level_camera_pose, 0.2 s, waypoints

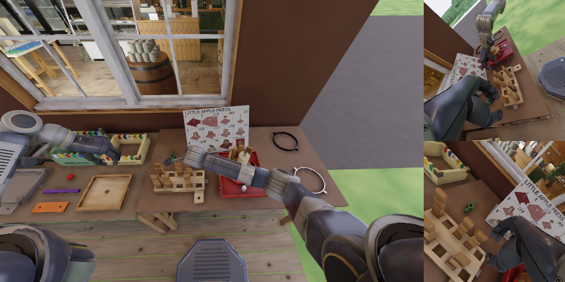R -101 620 383, 0 100 -1, -25 1 97, 33, tips 14 23 124, 24 71 125, 6 71 125, -10 40 66, -21 39 59. L -395 469 291, -1 100 0, -96 -1 -28, 21, tips 15 -28 124, 24 -65 125, 6 -65 125, -10 -41 66, -21 -39 59. Base. Camera 801, 0 76 65, 100 0 0
R475655346500600499475501597033t500500500i500500500m500500500r500500500l500500500 L401617323499600500404499472021t500500500i500500500m500500500r500500500l500500500 B500500500

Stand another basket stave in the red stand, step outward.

R468660350500600500496500600032r500499499 L401617323500600500404500471022t500501500i500499500r500500499
